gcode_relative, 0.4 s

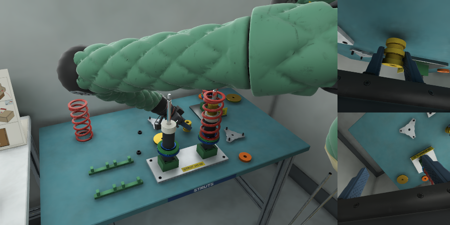R 627 -73 381, 0 0 -100, 25 97 0, 106. L 738 213 41, 0 -71 -71, 100 0 -1, 37. Camera -136 605 744, 79 -27 -55, -31 -95 2

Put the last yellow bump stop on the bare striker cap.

T1 G91 G1 X-0.6 Y-0.1 Z0.3
T2 G91 G1 X-23.6 Y19.6 Z79.7 A0.0 B0.0 C0.0 S27.5
